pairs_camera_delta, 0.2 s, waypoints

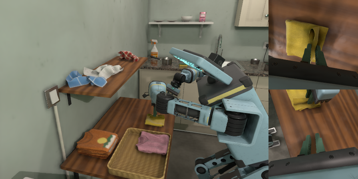R 247 86 1440, -52 85 -5, -84 -50 23, 14. L 149 179 1325, -5 99 13, 25 -12 96, 14. Base. Camera 1491, -1 -93 -37

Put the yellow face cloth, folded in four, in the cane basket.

R: position x=+0 y=+0 z=+0 rotation rx=+0.0 ry=+0.0 rz=+0.1 | L: position x=+2 y=-3 z=+10 rotation rx=+2.3 ry=+0.2 rz=-0.3 | base forward=+0 left=+0 turn_left=+0.0
